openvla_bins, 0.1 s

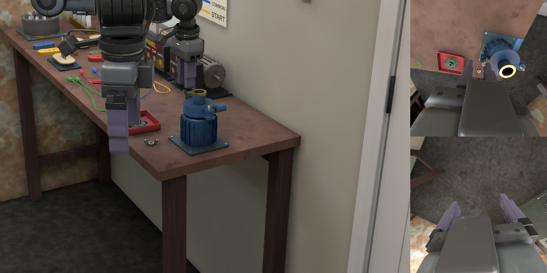R -126 -9 1077, -1 91 42, -8 42 -90, 94. L -51 -150 1849, -2 91 42, 50 37 -78, 28. Base. Camera 1622, 1 -91 -42

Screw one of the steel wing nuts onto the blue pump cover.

128 128 128 128 128 128 255 128 128 128 128 128 128 0 128 128 128
